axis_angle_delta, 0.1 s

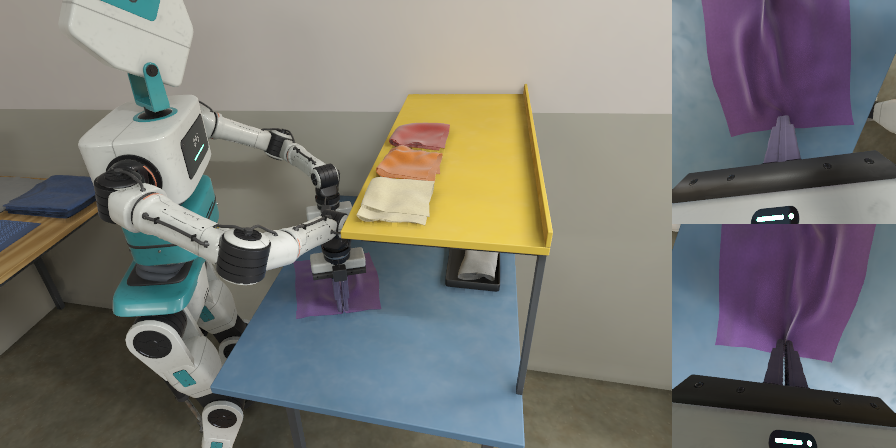R 462 -146 14, 0 7 -100, 100 9 1, 4. L 446 74 14, 1 -7 -100, -100 -9 -1, 0. Base. Camera 497 -1097 841, -3 85 -52, 100 -2 -9

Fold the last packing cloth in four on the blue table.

right position: 0.0 -0.1 -0.5; rotation: 0.41 0.88 -0.25 0.2; gripper: 0.6
left position: -0.1 0.1 -0.6; rotation: 0.17 0.96 0.21 0.4
base: 0.0 0.0 0.0
